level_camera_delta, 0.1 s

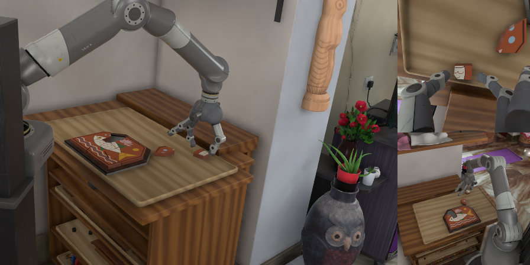R 81 653 1450, -3 100 2, -81 -4 59, 61, tips 0 -44 176, 30 125 157, 0 41 178, -30 125 157. Base. Camera 706, 4 38 92, 99 -10 0

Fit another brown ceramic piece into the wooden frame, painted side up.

R500505500500500500494t500505500i500500500m500495500r500499500 B500500500
